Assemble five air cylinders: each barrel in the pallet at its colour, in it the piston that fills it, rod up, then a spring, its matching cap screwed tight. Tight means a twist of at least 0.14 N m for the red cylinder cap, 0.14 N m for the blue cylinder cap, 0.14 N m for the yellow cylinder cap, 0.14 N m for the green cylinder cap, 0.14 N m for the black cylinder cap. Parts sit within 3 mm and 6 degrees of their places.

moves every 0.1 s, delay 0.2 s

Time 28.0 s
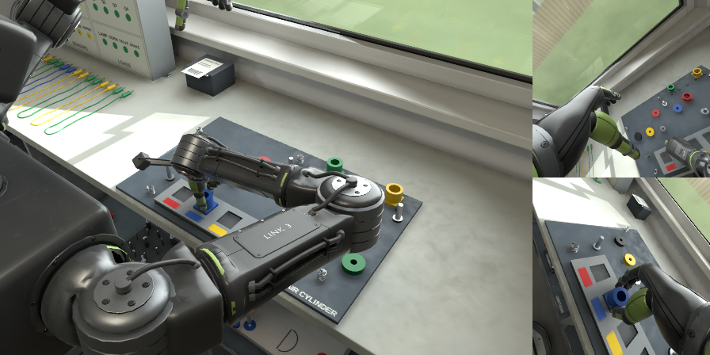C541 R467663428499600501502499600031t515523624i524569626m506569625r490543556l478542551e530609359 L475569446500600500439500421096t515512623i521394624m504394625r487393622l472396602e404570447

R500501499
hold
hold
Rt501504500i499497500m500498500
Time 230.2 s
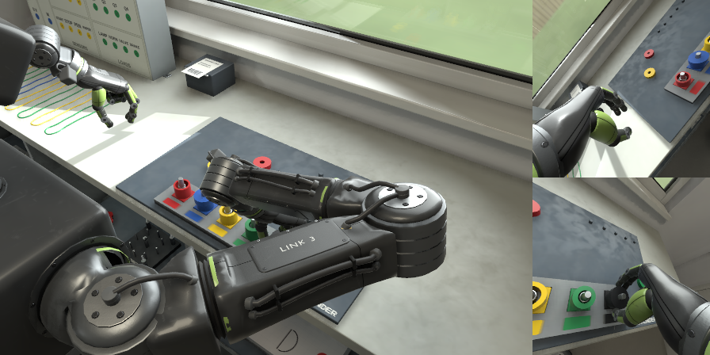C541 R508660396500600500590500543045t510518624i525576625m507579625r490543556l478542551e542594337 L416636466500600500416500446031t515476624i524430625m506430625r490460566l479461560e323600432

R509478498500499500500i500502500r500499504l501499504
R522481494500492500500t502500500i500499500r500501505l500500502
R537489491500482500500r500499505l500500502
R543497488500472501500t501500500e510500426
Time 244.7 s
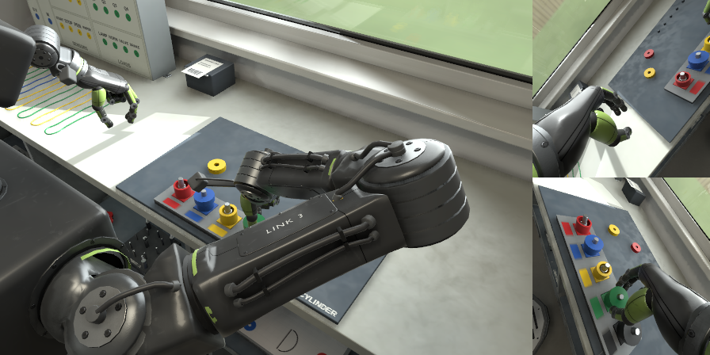C541 R494659406499600497514503599038t516521624i524573626m506574626r490543556l478542551e539577335 L416636466500600500416500446031t515476624i524430625m506430625r490460566l479461560e323601432

R501502497500548499500
R501501497500542499500e482503535
R501501496499531500500
R501501496499521500500
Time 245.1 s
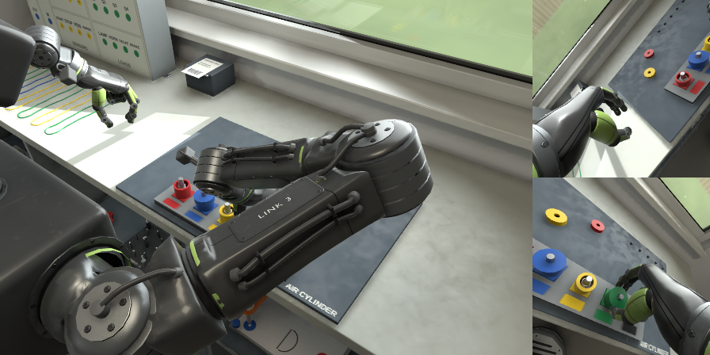C541 R494659406496600499575503566038t516520624i524572626m506573625r490543556l478542551e533578350 L415636466500600500416500446031t515476624i524430625m506430625r490460566l479461560e323600432

R500501497499512499500
R500501497
hold
Rt499516497i498491498
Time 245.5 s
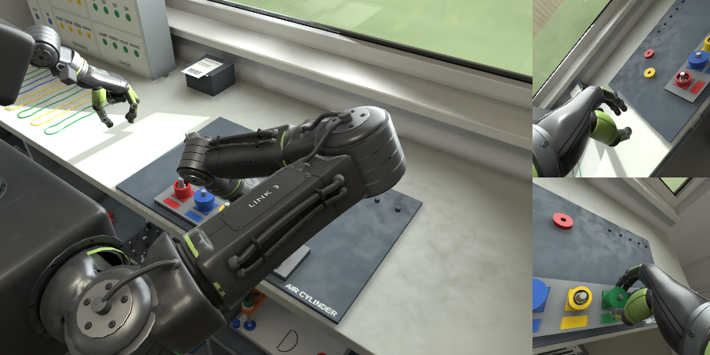C541 R495659406497600499590503543038t516520624i524572626m506573625r490543556l478542551e530579355 L416636466500600500416500446031t515476624i524430625m506430625r490460566l479461560e323600432

Rt499513497i499493498m500492497
Rt499506499i499497499m500497499
R500500497t500499500i500501500m500501500
R500499497t500497500i500503500m500503500
R500498497t500495500i500505500m500504500
R500497498500494500500t499490500i500511500m500510500r500498503l500499503
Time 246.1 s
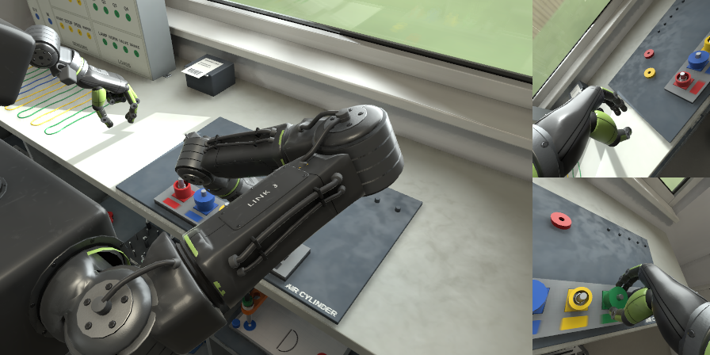C541 R494659406497600499590504543041t516518624i524574625m506575625r490543556l478542551e530579355 L416636466500600500416500446031t515476624i524430625m506430625r490460566l479461560e323600432

R500495498501485500500t499493500i499511500m500508500r500497504
R500495498502474500500i499506500r500498506l501498506e511493479
R500496498502465500500i499500500m500501500l500499504e514493471
R500496497501457500500i500498500l500500502e518496462
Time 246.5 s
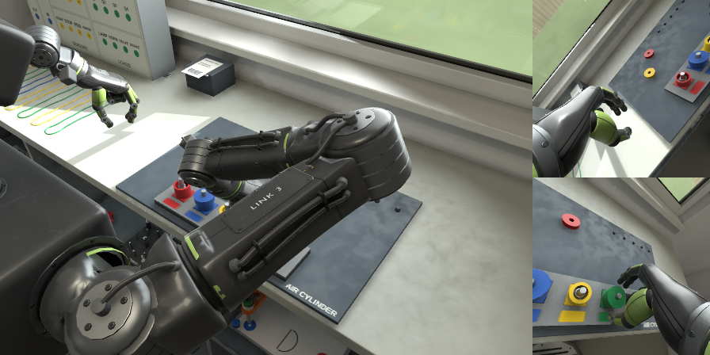C541 R494658406497600499579503562059t515510624i524585625m506584625r490540560l478540554e533577350 L416636466500600500416500446031t515476624i524430625m506430625r490460566l479461560e323600432

R500496497501452500500r500500502l500500502e518500457
R500497498502452500500r500500502e515497458
R501499498501453500500r500500502
R501499499501461500500r500500502l500500502
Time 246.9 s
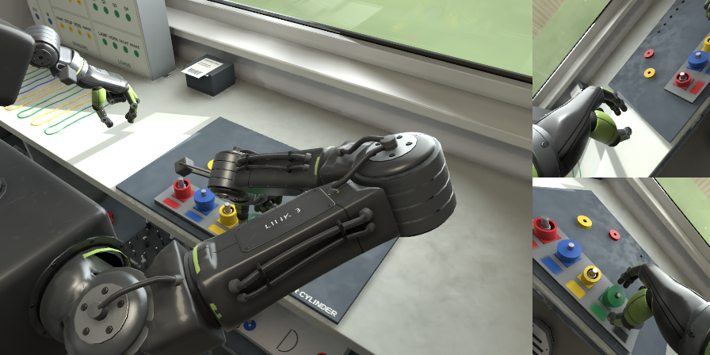C541 R494657405499600499521501598059t515510624i524584625m506584625r490540564l478539558e540576333 L416636466500600500416500446031t515476624i524430625m506430625r490460566l479461560e323600432

R500498499501472501500r500500502
R500499499501479501500l501500501e492480501
R500499499501482500500
R501498499500482500500e491484506
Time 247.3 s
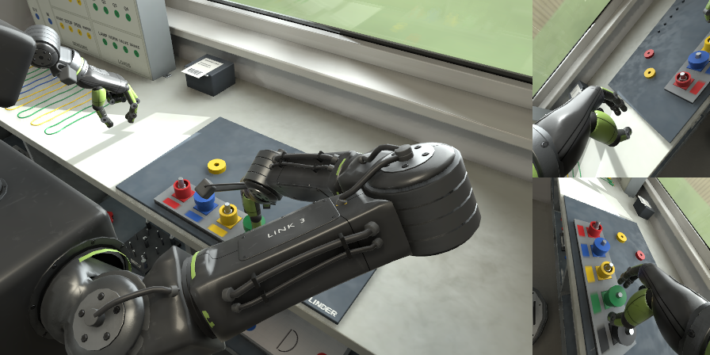C541 R494657405499600499474500597059t515510624i524584625m506584625r490540566l478539559e539570328 L416636466500600500416500446031t515476624i524430625m506430625r490460566l479461560e323600432

R501499499500482500500e501503500
R501499500501480500500e514527491
R500500498500478500500e519543489
R501500498500477500500e516545492
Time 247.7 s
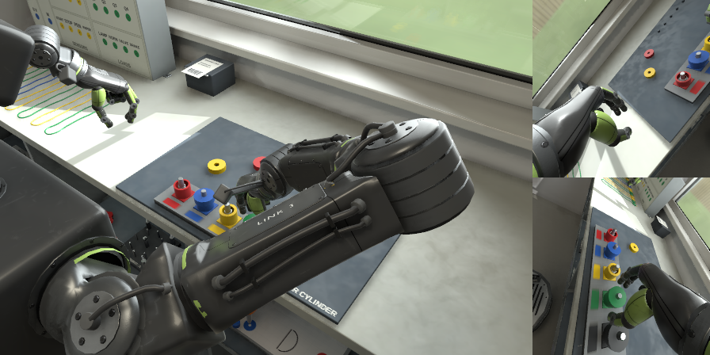C541 R494657405500600500449500586059t515510624i524584625m506584625r490540566l479539559e539571328 L415636466500600500416500446031t515476624i524430625m506430625r490460566l479461560e323600432

R501499499500477500500e511539496
R500499499500470501500e506540506
R500499499500460501500
R500500500501453501500
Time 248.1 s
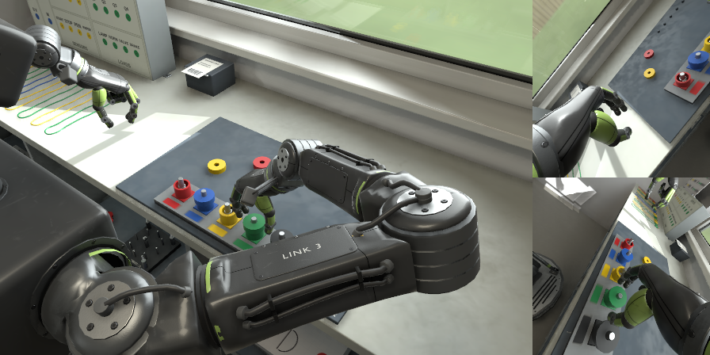C541 R495657405500600499420501560059t515510624i524584625m506584625r490540566l479539559e544589327 L416636466500600500416500446031t515476624i524430625m506430625r490460566l479461560e323600432

R500500500501450500500e489515539
R500500500500449500500
R500499500500448500500e481504543
R500499500500448500500
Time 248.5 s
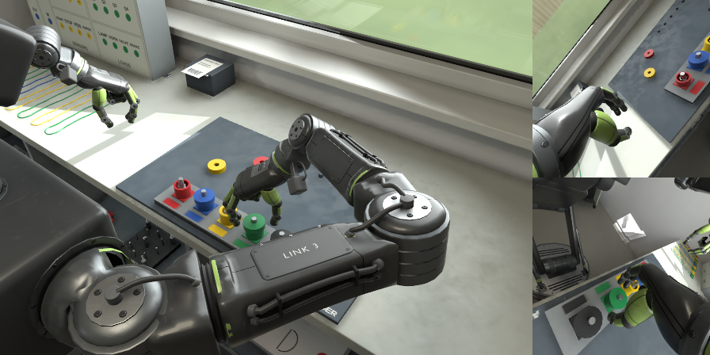C541 R495657406500600500400500492059t515510624i524584625m506584625r490540566l479539559e541598341 L416636466500600500416500446031t515476624i524430625m506430625r490460566l479461560e323600432

R501499500500449500500e475495541
R501500500500449499500
R501500500501449499500e475493532
R500502499501452499500
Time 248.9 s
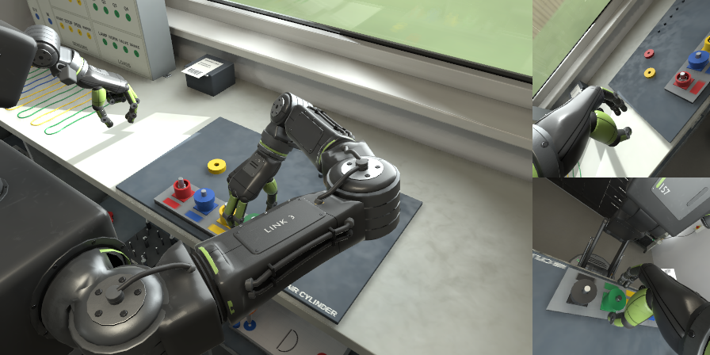C541 R495657406499600500435499424059t515510624i524584625m506584625r490540566l479539559e531597359 L416636466500600500416500446031t515476624i524430625m506430625r490460566l479461560e323601432

R500503499500457499500
R500504499500466499500e486499515
R501504499500476499500e490496510
R501502499500486499500
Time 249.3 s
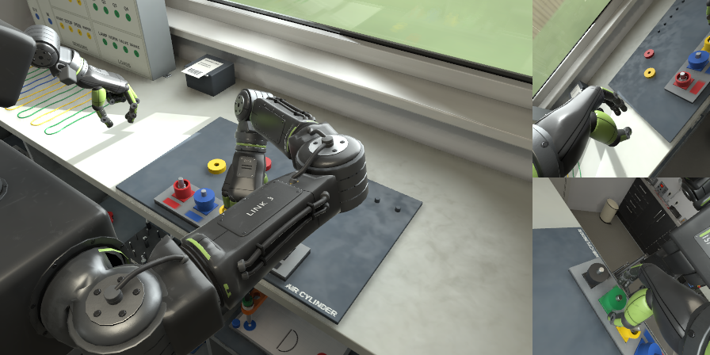C541 R494659406499600500492500400059t515510624i524584625m506584625r490540566l479539559e524596367 L416636466500600500416500446031t515476624i524430625m506430625r490460566l479461560e323600432

R500501499
hold
R500499499501500500500
hold
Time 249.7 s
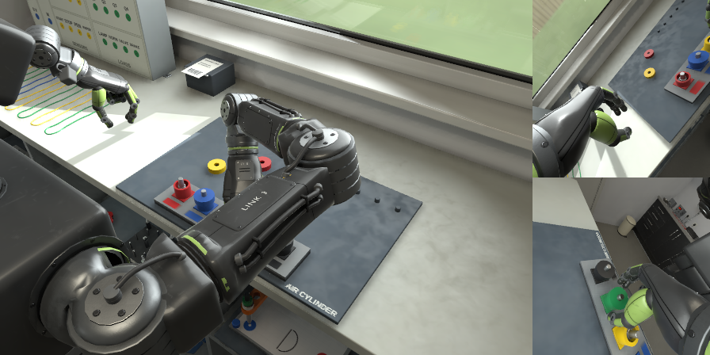C541 R495659406500600499505499400059t515510624i524584625m506584625r490540566l479539559e522596368 L416636466500600500416500446031t515476624i524430625m506430625r490460566l479461560e323600432

hold
Rt500506500i500495500m500495500
hold
Ri500495500m500495500
Rt500504500i500495500m500495500
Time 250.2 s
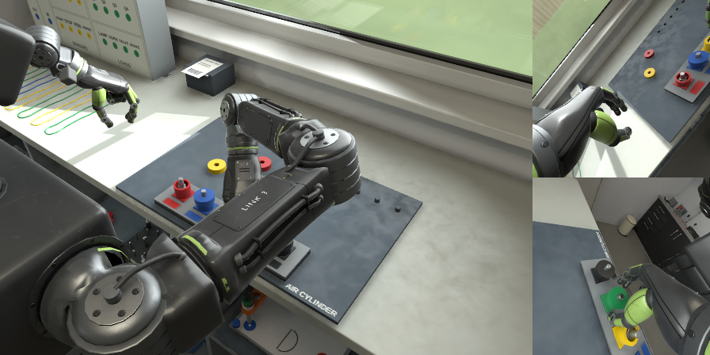C541 R494659406500600500505500400054t515512624i524581625m506581625r490540566l479539559e522595368 L416636466500600500416500446031t515476624i524430625m506430625r490460566l479461560e323600432

Rt500504500i500495500m500495500
Ri500495500m500495500
Rt500504500i500495500m500495500
Rt500499500i500495500m500499500
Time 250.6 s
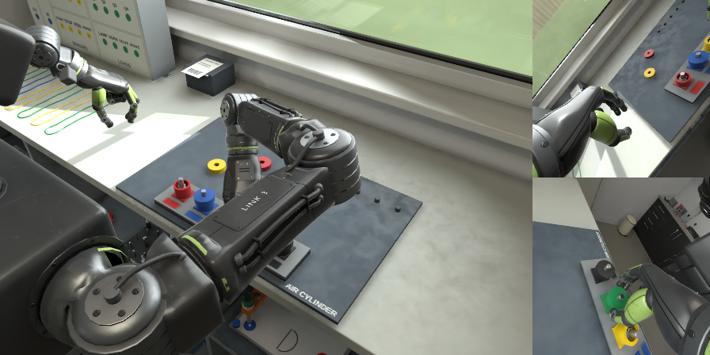C541 R495659406500600500505500400043t515517624i524575625m506575625r490540566l479539559e522595368 L416636466500600500416500446031t515476624i524430625m506430625r490460566l479461560e323600432

R500500498500504500500t500503500i500499500m500498499
R501500499500512500500t500511498i499497499m500495498r500500498l500500498
R501501499500522500500t501518497i499494499m500492498r500500497
R500502498500532500500t502518497i499493499m500492498l500500497
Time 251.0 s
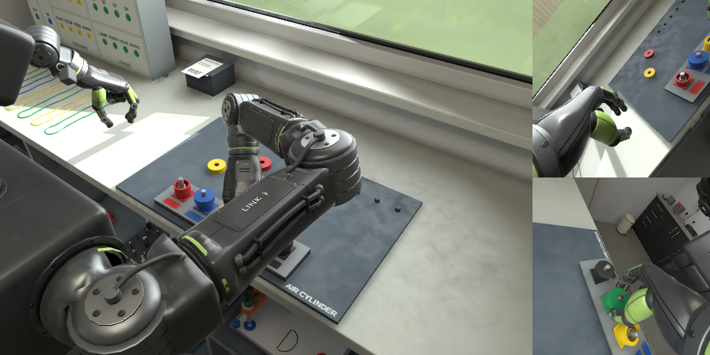C541 R495659406500600500497500400040t515518624i524572625m506573625r490540566l479539559e523596367 L416636466500600500416500446031t515476624i524430625m506430625r490460566l479461560e323600432

R500502497500541500500i499491498m500490497r500500497e515504485 Le500501500
R500502497500546500500r500500497l501501498
R500502497500549500500t502518496r500500497l501501498
R501502497500550500500m500491498r500500497l501501498e523503468
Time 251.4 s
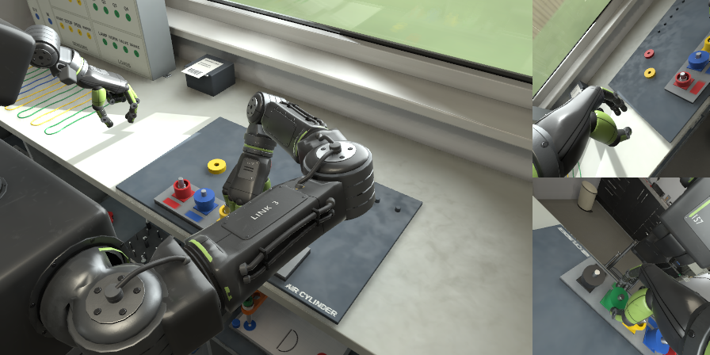C541 R495660406500600500443500418038t515519624i524571625m506573625r490540562l479540556e529598361 L416636466500600500416500446031t515476624i524430625m506430625r490460566l479461560e323600432

R501502497500551500500i499493499l500500498
R500502497500551499500r500501497l500500498e522496459
R500502497500551500500
R501502497500551500500t504517496i499492498l500501498e516491459
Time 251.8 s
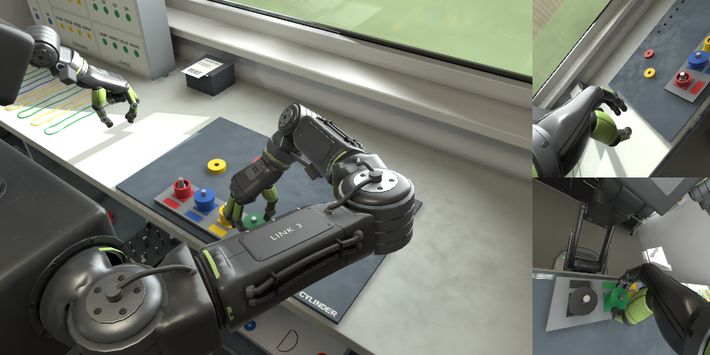C541 R494660406501600500402501480038t514520624i524572625m506573625r490540559l479540553e539598345 L416636466500600500416500446031t515476624i524430625m506430625r490460566l479461560e323600432

R501502497500549500500r499501498
R501502497500546499500
R501502497500542499500e502473480
R501502497500534500500t503516497m499489497r500502499e497467491
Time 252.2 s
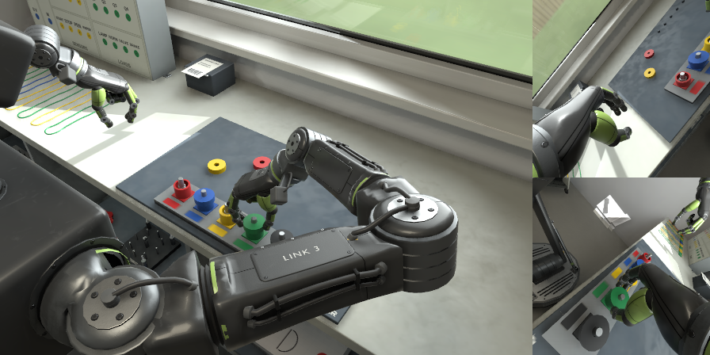C541 R494660406500600500414501551038t515521624i524572625m507574625r490542556l479541551e544592330 L415636466500600500416500446031t515476624i524430625m506430625r490460566l479461560e323601432

R501502496500527500500
R501502496500525499500e493474501
R501502496500524499500e496485500
R501502496499525500500e502504497
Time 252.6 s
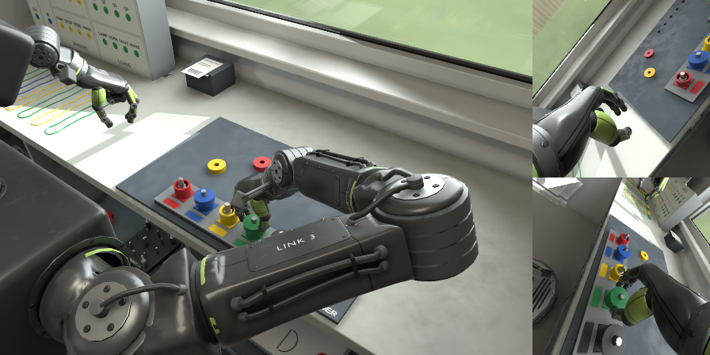C541 R494660406500600500445500583037t516521624i524573625m506574625r490543556l478541551e542580327 L415636466500600500416500446031t515476624i524430625m506430625r490460566l479461560e323601432

R501502496499526500500e504515498
R501502496500527499500
R500502496500530499500
R500502497499537499500
